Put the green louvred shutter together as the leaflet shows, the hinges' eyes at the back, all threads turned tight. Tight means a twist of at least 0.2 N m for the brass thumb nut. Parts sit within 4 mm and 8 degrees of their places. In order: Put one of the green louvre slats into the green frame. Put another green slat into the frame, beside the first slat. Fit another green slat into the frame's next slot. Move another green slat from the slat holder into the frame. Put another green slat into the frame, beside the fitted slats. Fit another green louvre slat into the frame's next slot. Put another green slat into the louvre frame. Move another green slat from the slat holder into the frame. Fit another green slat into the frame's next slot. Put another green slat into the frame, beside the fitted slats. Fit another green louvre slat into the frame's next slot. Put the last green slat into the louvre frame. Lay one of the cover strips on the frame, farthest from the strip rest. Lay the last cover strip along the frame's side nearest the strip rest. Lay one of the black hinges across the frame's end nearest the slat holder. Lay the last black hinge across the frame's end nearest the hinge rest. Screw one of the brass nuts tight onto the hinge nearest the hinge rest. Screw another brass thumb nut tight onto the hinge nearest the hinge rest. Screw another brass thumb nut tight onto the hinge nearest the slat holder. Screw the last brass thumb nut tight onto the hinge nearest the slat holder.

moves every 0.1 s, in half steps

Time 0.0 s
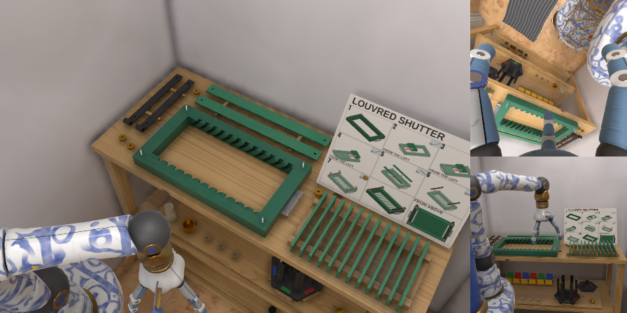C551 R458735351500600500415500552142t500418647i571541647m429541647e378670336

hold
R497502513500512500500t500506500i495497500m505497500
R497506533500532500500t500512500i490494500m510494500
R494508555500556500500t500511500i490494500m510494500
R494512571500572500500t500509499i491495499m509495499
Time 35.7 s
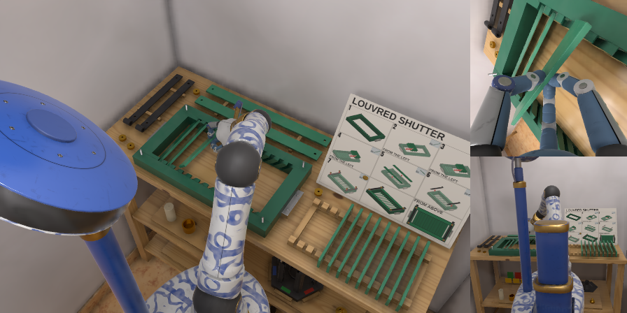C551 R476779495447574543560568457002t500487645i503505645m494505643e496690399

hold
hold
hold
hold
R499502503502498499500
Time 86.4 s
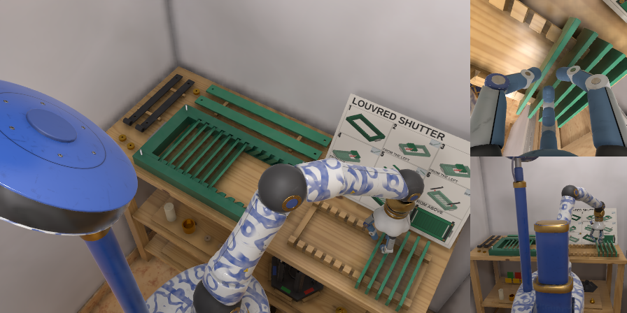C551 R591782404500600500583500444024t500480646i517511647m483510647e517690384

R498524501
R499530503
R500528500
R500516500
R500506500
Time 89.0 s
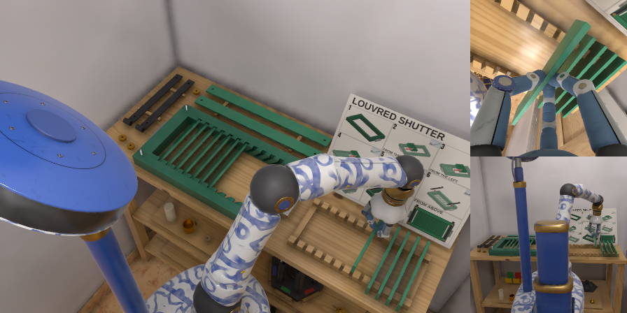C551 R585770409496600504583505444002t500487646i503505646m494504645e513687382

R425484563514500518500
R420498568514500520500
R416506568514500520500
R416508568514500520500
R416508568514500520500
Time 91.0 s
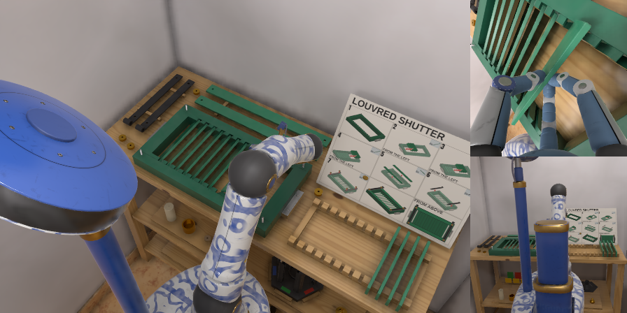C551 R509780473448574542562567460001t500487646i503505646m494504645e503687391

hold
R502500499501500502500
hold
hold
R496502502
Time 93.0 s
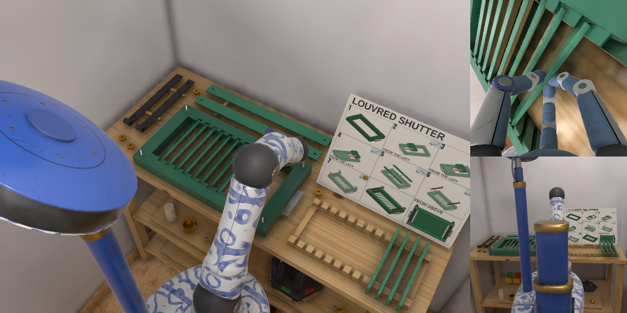C551 R499792479444573538562568461001t500487646i503504646m494504645e505693401

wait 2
Rt500517491i481487485m520488486
Rt500499500i499500500m501500500
Ri501500500m499500500
Rt500499499i501500499m499500499
Rt500499499i501500499m499500499
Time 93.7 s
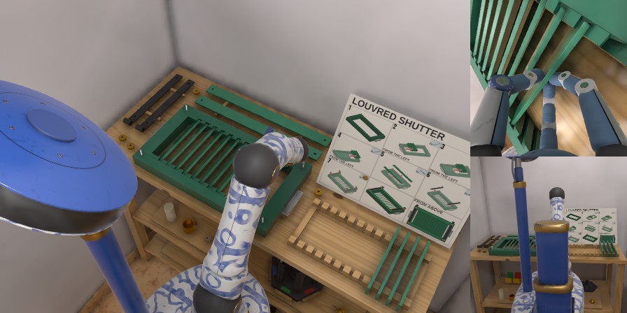C551 R500792479444573539562568461007t500484646i506506646m492506646e505693401

Rt500499499i501501499m499501499
Rt500494500i510505500m493504500
Rt500493500i512505500m492504500
Rt500496501i510503501m493503501
Rt500500501i505501501
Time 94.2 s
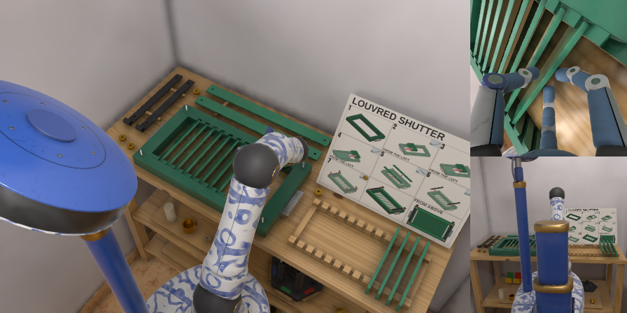C551 R500792479444573539562568461025t500477646i517510646m484510646e505693401

R506490495t500503501
R520474487501498502500
R532460479
R540456473498500501500
R551460463495500496500
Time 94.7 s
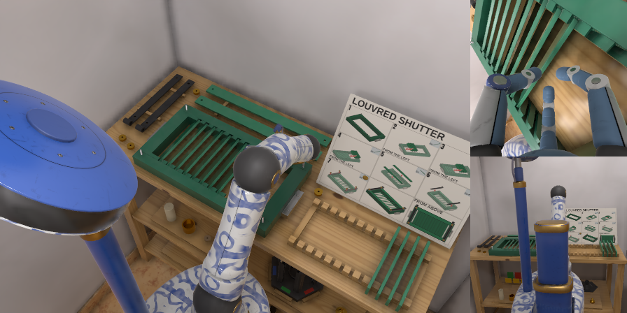C551 R507784474443573538562568461024t500480647i518510647m483510646e505690396

R565468451493498490500
R576478443489500488500
R582486436487500484500
R584490432489500483500
R584492432488500481500
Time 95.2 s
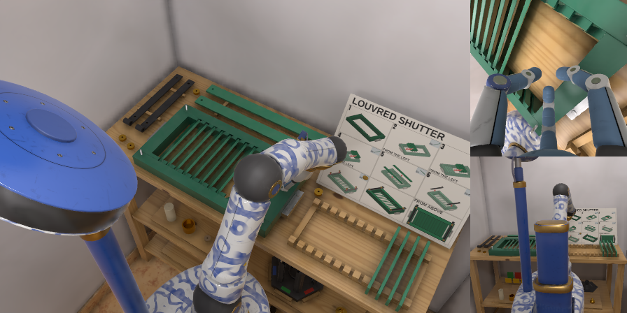C551 R527779457454583532569556455024t500480647i518510647m483510646e506687389

R585490434486500482500
R584490432486500482500
R584492432486500482500
R584492432486500482500
R585490434488500481500
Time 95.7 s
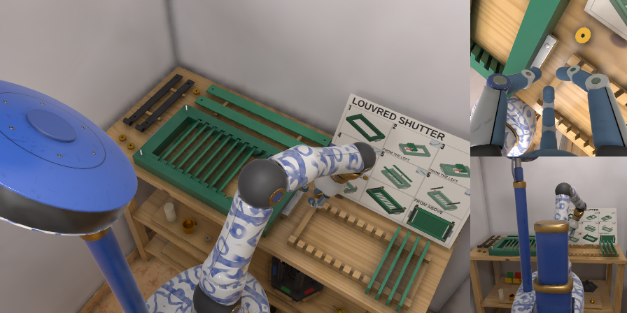C551 R550777439468592522577539449024t500480647i518510647m483510646e508686385

R584490432488500481500
R584492432486500482500
R585492434486500482500
R585492434488500481500
R586492431488500481500
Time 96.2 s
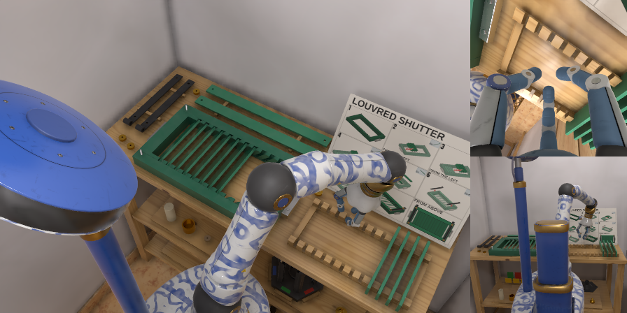C551 R572775420482598512581521446024t500480647i518510647m483510646e512687383

R584492432488500481500
R585492434486500480500e520512508
R582498436486500482500
R575512441489500483500
R559528452493500486500
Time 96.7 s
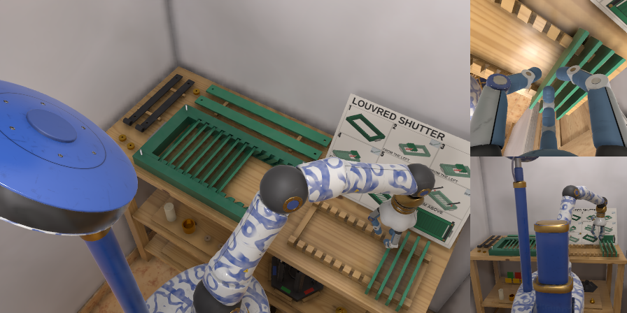C551 R593775403497600502583504444024t500480647i518510647m483510646e518690384

R535542471495500489500
R514538488
R504520498
hold
R500500500
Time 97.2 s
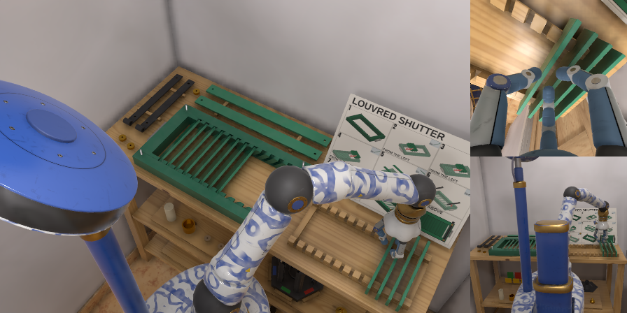C551 R596781401500600500583500444024t500480647i518510647m483510646e521692385

hold
R500508500
R500520500
R500528500
R502530499
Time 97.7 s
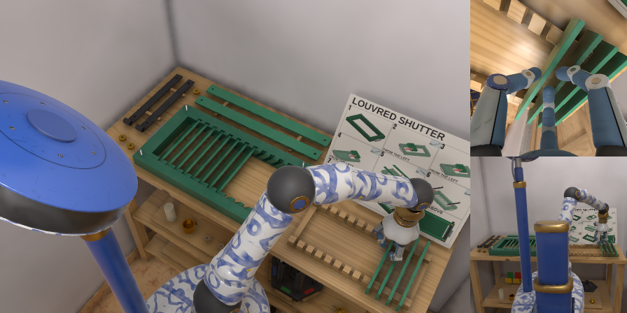C551 R597786401500600500583500444024t500480647i518510647m483510646e522693385

R500524500
hold
hold
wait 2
Rt500506500i496497500m503498501
hold
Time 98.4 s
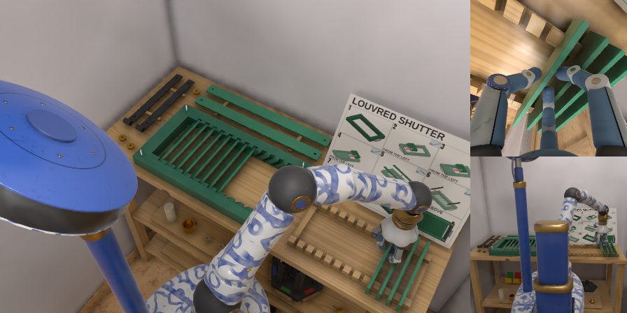C551 R597788401500600500583500444022t500482647i517510647m483510647e523694386

Rt500506500i495497500m504498500
Rt500506500i495498500m505497500
Rt500501500i495497500m505497500
Rt500500499i495496499m500499499
Ri494496499
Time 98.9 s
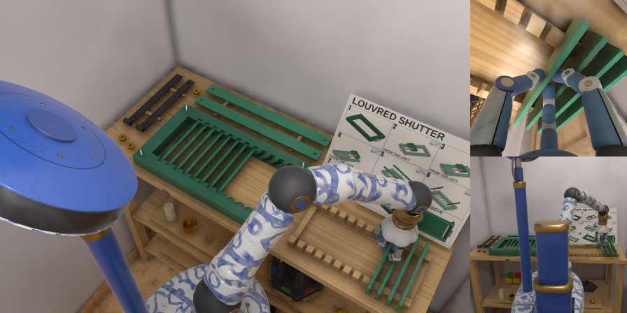C551 R597788401500600500583500444011t500485648i511507647m489507647e523694386

Ri494496499
Ri495496499m499500500
Rt500514493i486490490m515492492
Rt500526484i474483476m528484479
Rt500534476i468478464m534480468
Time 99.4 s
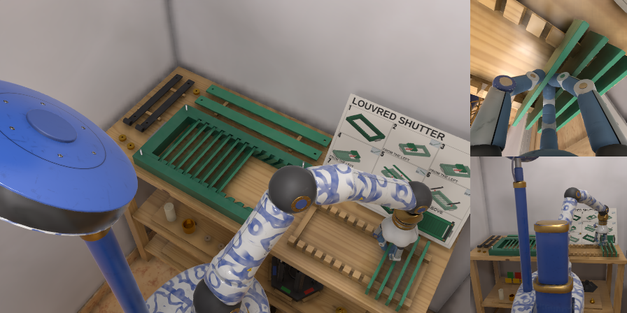C551 R597788401500600500583500444004t500486647i504505646m492505644e523694386

R500486500i470478466
R502462499t500531478i469479466
R498436501
R492420506501502502500
R475426522504502507500
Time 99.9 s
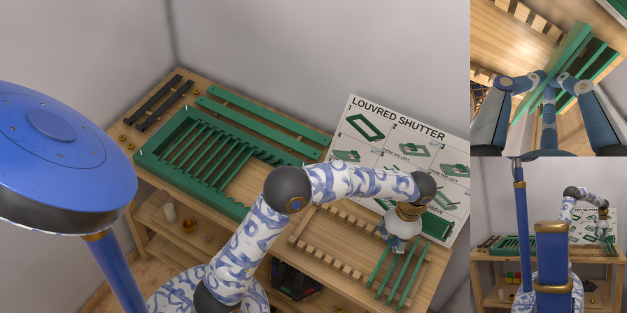C551 R596776401500600501583500444002t500488646i503505645m493505644e519691384

R451448541508500512500
R433472557513500516500m531481470
R422490562514500520500
R417504567514500520500
R417508570514500520500
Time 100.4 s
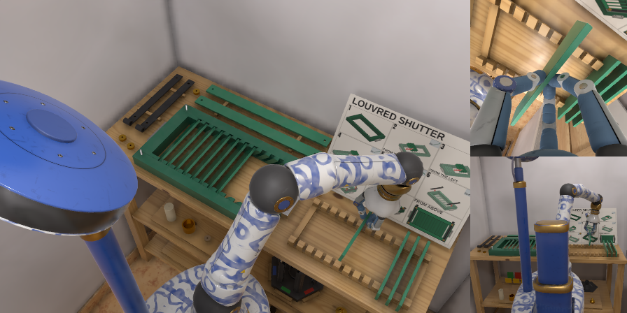C551 R579769416487599511581517445002t500488646i503505645m493505644e512687382

R416506568514500520500
R417506567515500521500
R417508567515500521500
R417508567515500521500
R416508568516500519500
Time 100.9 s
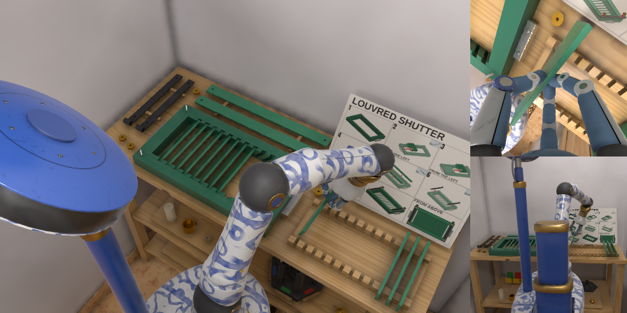C551 R559771432472593523577535448002t500488646i503505645m493505644e508685382

R416508568516500519500
R416506568517500520500
R417506567515500521500
R417508567514500520500
R418510569516500519500
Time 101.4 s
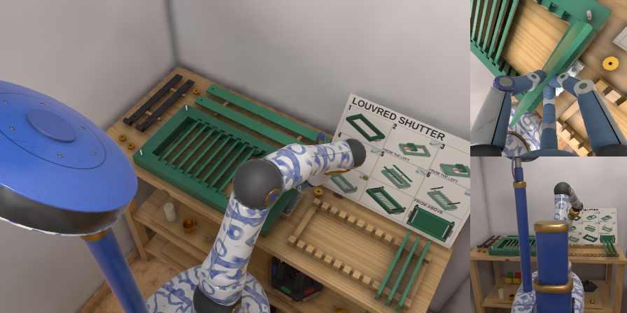C551 R534772452456582535569556455002t500488646i503505645m493505644e505685384

R421514565515502517500
R426522558512502514500
R439530547508500512500
R456536536
R473530523
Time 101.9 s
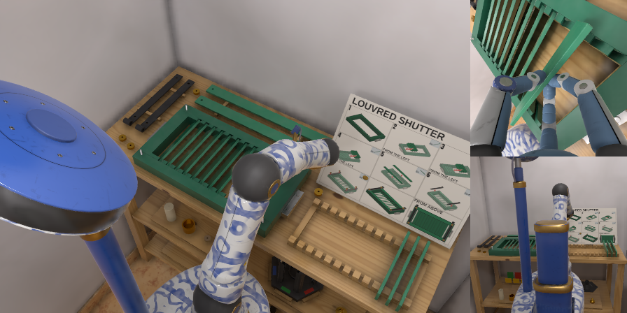C551 R517778467447574542562567460002t500488646i503505645m493505644e505687390

R487514509
hold
hold
hold
R496502502503500501500
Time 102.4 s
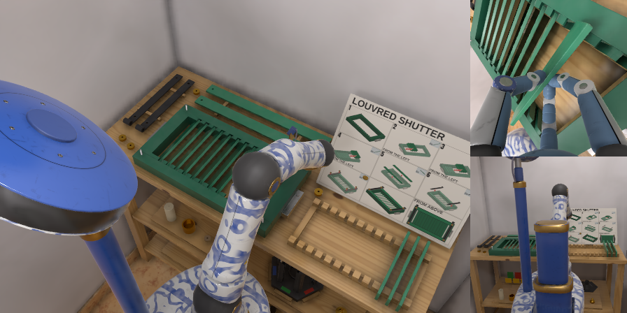C551 R515780468447573543562568461002t500488646i503505645m493505644e505687390

R492506506504498498500
R490510507
R488512506
R488512504
R489512501
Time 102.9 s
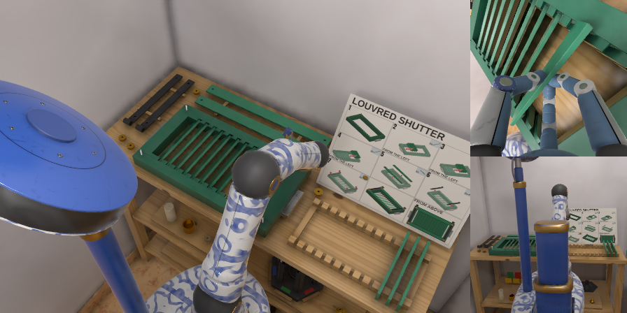C551 R513782470447573543563568462002t500488646i503505645m493505644e505688391

R489512501499498503500
R489514505
R489516510496496502500
R487518514495496503500
R485522514496496502500
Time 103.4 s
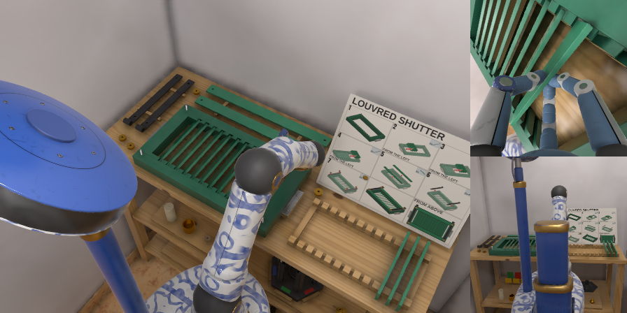C551 R509787472445573540563568462002t500488646i503505645m493505644e506690395

R480526514
R481522512
R487518509500500500500
R494510505
hold
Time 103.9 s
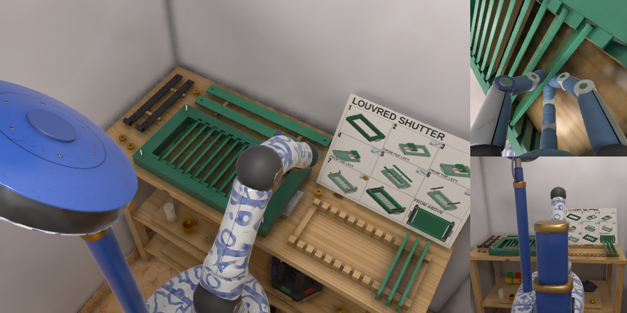C551 R506792475444573539563568462002t500488646i503505645m493505644e507692399

hold
hold
Rt500517491i482487485m518489487
Rt500501500i499500500m501500500
Rt500499500i501500500m499500500
Rt500499500i501500500m499500500
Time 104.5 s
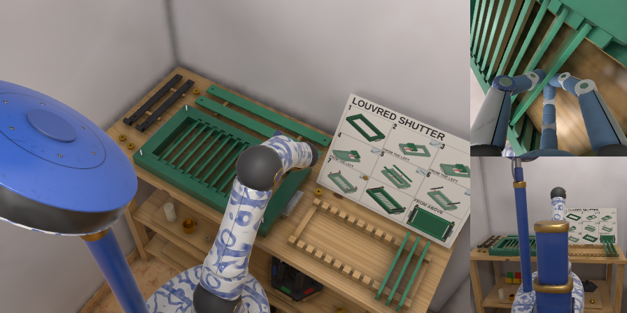C551 R506792475444573539563568462006t500486647i504507646m492506645e507692399

Rt500499499i501500499m499500499
Rt500498499i501501499m499501499
Rt500494499i510504500m495503501
Rt500494500i513504501m494503502
Rt500497500i511503501m494502502
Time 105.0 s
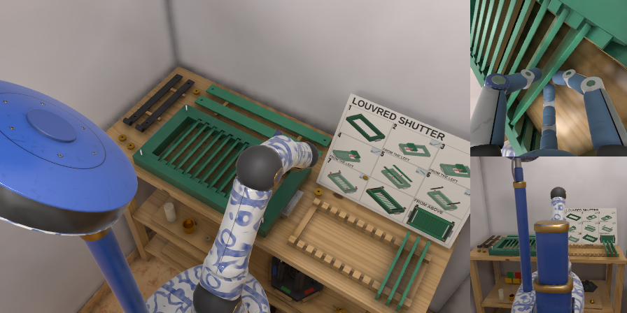C551 R506792475444573539563568462019t500479646i512509646m487509645e507692399

Rt500501501i505501501
R506490495
R520474486498500501500
R532460479i500499500m499501501
R541454475498498501500
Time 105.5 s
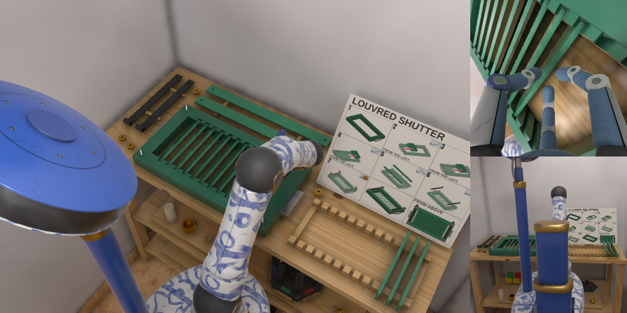C551 R508788473444573539563568462023t500480647i517511647m484509646e507691396

R550458466496498497500
R565470451494500492500
R575480439491500487500
R581488434487500484500
R583490435487500484500
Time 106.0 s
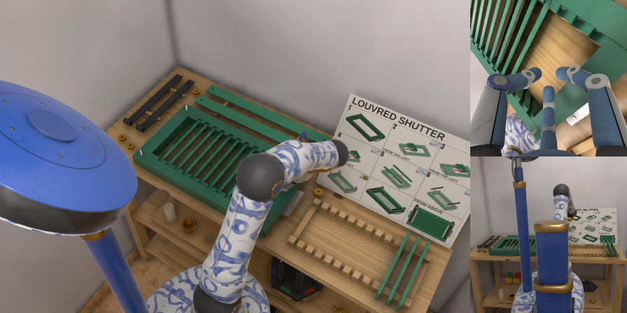C551 R525780460449579535567561459024t500480647i518510646m483510647e507688389

R583490435487500484500
R584490432486500482500
R584492432486500482500
R583492433486500482500
R584492432486500482500
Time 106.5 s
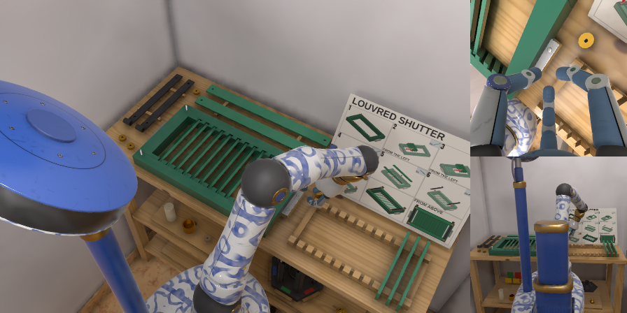C551 R549778440463590525576544452024t500480647i518510646m483510647e509687385

R584490432488500481500
R585490434488502481500
R583492435486502482500
R585492434486500482500
R585492434488500481500
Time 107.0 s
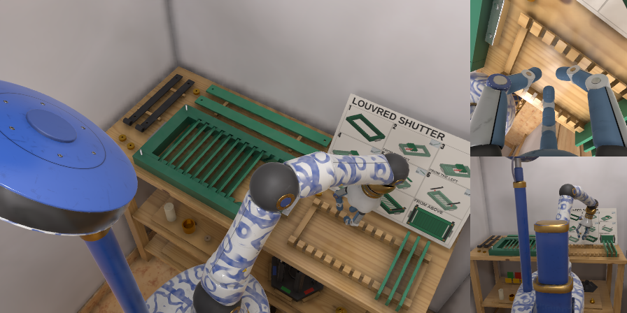C551 R572775422478596515580527447024t500480647i518510646m483510647e514688384

R584492432488500481500
R583492433486500482500
R585492434486502482500
R582500436488502481500
R575514439489500483500e527518509
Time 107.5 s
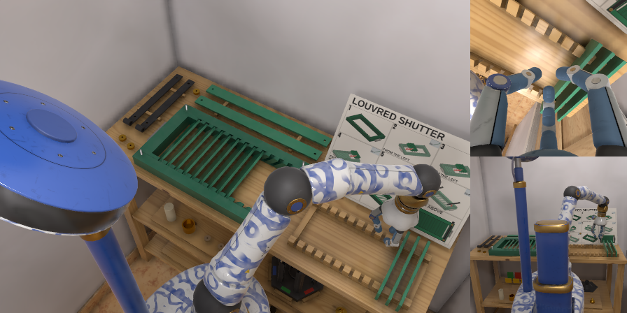C551 R594774403493600505582508444024t500480647i518510646m483510647e521691383

R558528455491500487500
R535542476493500490500
R514538488
R504520495
hold
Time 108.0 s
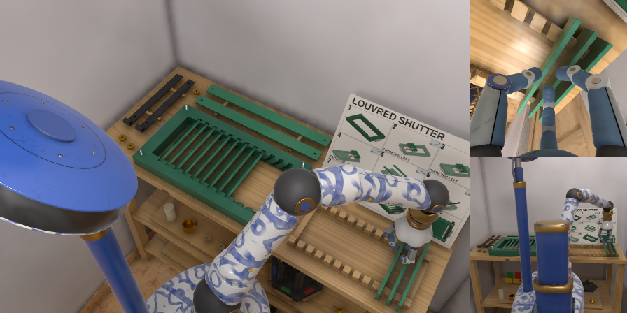C551 R602781397500600500583500444024t500480647i518510646m483510647e525695385

hold
hold
R499512503
R499526503
R498532501
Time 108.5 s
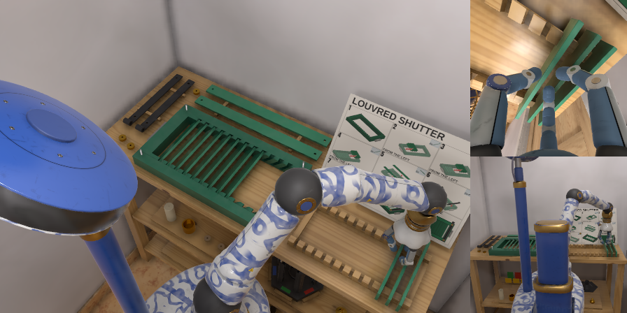C551 R602784397500600500583500444024t500480647i518510646m483510647e526696386

R499528498
R500516500
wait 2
R500500500
Rt500504500i498499500m503498500
Rt500506500i496498500m505497500
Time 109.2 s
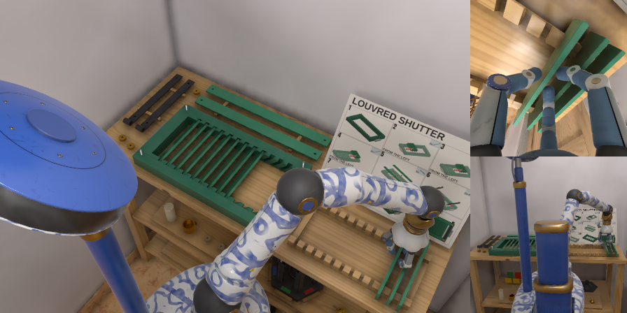C551 R602788397500600500583500444023t500481647i517510646m483510647e527696386

Rt500506500i496498500
Rt500506500i496498500m505497500
Rt500501500i496498500m505497500
Rt500500499i495497500m500499499
Ri495497500
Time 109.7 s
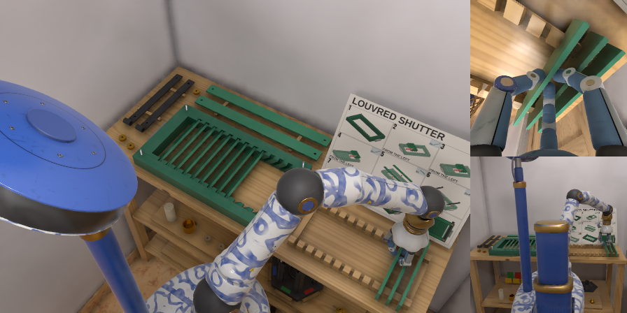C551 R602788397500600500583500444012t500485648i512507647m489507647e527696386

Ri495496499
Ri495496499
Rt500507497i492495496m507496497
Rt500520489i478486483m522487485
Rt500530480i468480468m533481471
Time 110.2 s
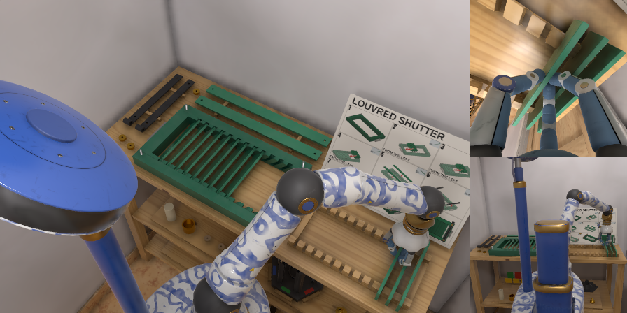C551 R602788397500600500583500444004t500486647i504505645m492505644e527696386

R500496500t500532477i469478466m532480468
R500474500t500531478i469479466m531481469
R498448501
R495428503503500501500
R488420511504500503500
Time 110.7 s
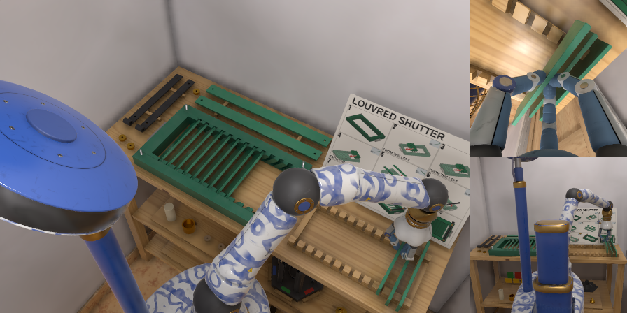C551 R602781397500600500583500444002t500488646i503505645m494505644e524694385

R465436529506500508500
R441458548510500515500
R425482561512500519500
R421498565514500520500
R417506567514500520500
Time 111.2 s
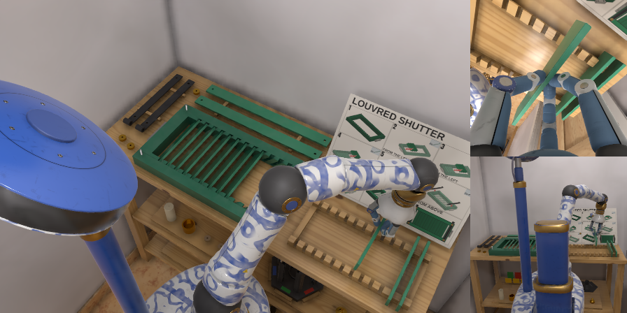C551 R587769410489599510582515445002t500488646i503505645m494505644e517689383

R417506567515500521500
R416508568515500521500
R417508567516500519500
R417506567516500519500
R417506567515500521500
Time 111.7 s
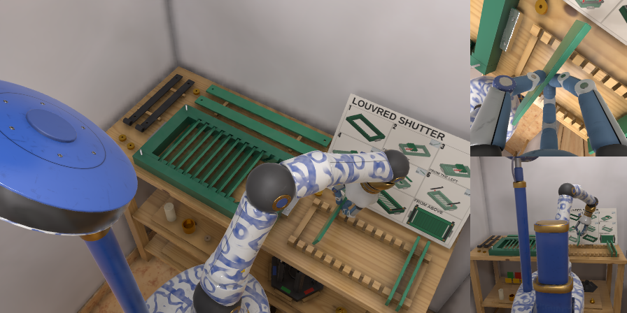C551 R565770428473593523578535448002t500488646i503505645m494505644e511687383

R418508569515500521500
R418508569517500520500
R417508567516502519500
R417508567514502520500
R417508567515500521500
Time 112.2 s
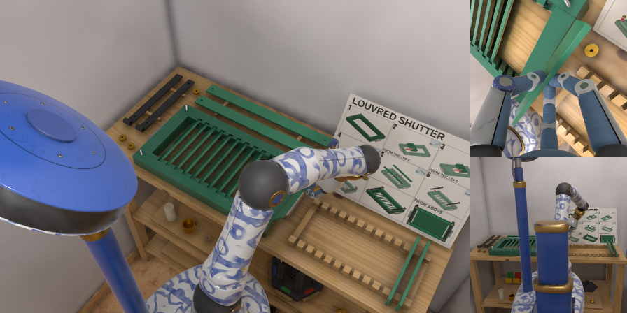C551 R543772446457583535570555454002t500488646i503505645m494505644e508686384

R419510566516500519500
R425518561514500515500
R431526553511500512500
R447532541
R464532530502502504500
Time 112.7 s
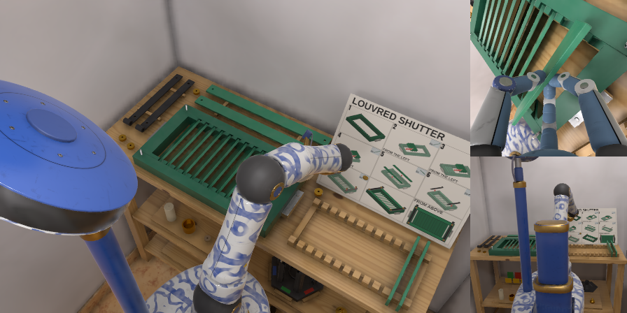C551 R524777462448574543563567461002t500488646i503505645m494505644e507687388

R480522514
hold
R500500500
hold
hold
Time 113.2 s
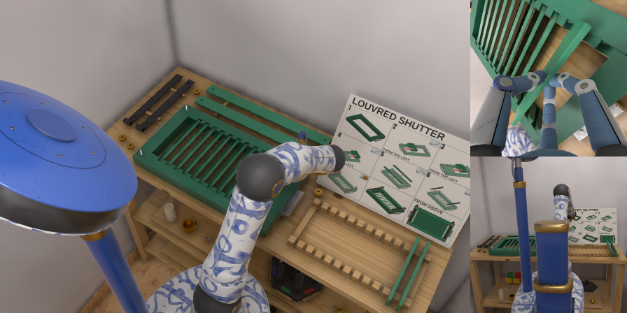C551 R522780464447573543562568460002t500488646i503505645m494505644e507688390

R496502502
R493504504
R492508506
R492510506
R488512504500498500500
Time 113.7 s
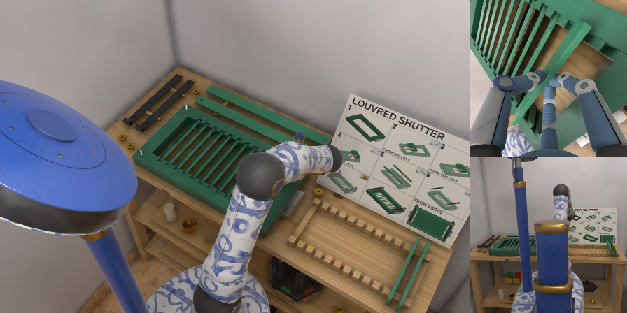C551 R520781465447573543562568460002t500488646i503505645m494505644e507688391

R487512500
R487512502498498501500
R489512505497498504500
R489516510497496504500
R488520513496496502500
